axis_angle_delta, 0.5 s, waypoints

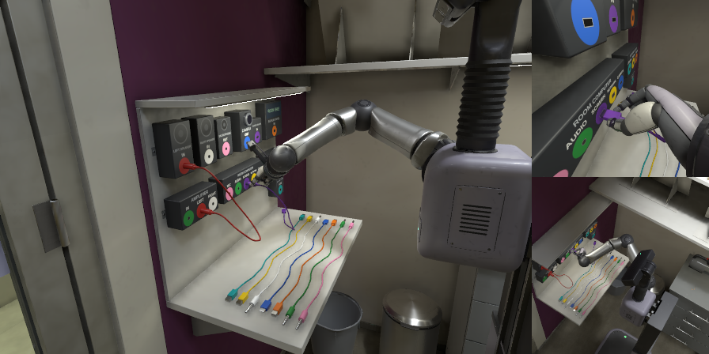R 594 -159 224, 76 1 -65, -4 -100 -6, 5, tips 12 28 105, 13 52 106, 6 38 53, -8 37 47. Base. Camera 143 675 534, 42 -86 -30, -90 -43 -4

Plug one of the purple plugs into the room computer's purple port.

position: 0.9 0.2 0.0; rotation: 0.40 -0.05 -0.91 2.6; gripper: 0.0; thumb: 0.4 2.7 -1.2; index: 0.5 -2.8 -1.4; middle: 0.0 0.0 0.1; ring: 0.0 0.0 0.0
base: 0.0 0.0 0.0
